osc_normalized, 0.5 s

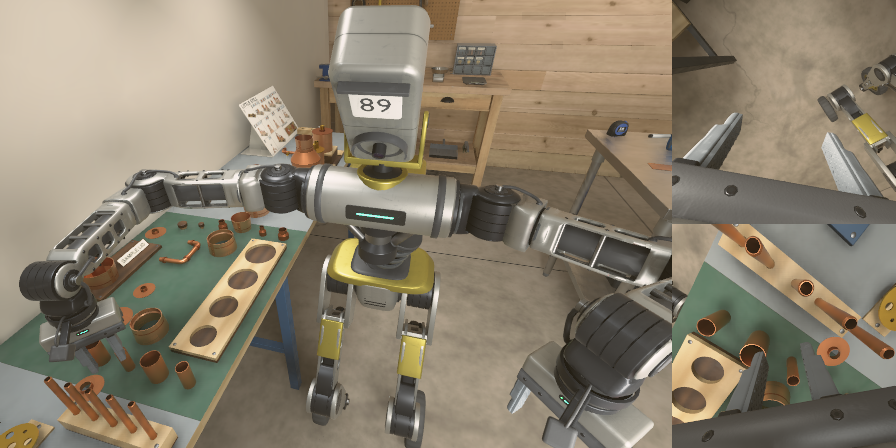R 406 -461 145, 0 1 -100, 76 -65 0, 36. L 400 279 242, 0 0 -100, -74 -67 0, 86. Base. Camera 663 74 720, -79 -22 -57, -26 97 -2

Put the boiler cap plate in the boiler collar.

[0.021, -0.492, -0.343, 0.000, 0.006, -0.555, 0.27, 0.000, 0.000, 0.000, 0.000, 0.000, 0.000, -0.56, 0.000, 0.000, 0.000]
